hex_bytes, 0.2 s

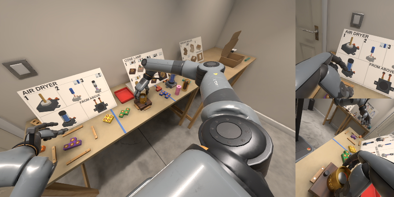R -41 507 535, -2 100 1, -78 -1 -62, 63, tips 16 7 123, 27 86 125, 6 87 125, -13 40 67. L -415 424 228, 21 69 69, 95 1 -30, 29, tips 16 -15 123, 26 -77 125, 6 -44 74, -13 -40 66. Base. Head -33 45. Camera 593, 0 71 71, 100 0 0

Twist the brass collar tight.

80E80680C7EB7FF30055B800800800800800800800800800800800800800800800800800800B3A800800800800800800800800800800800800800800800800800
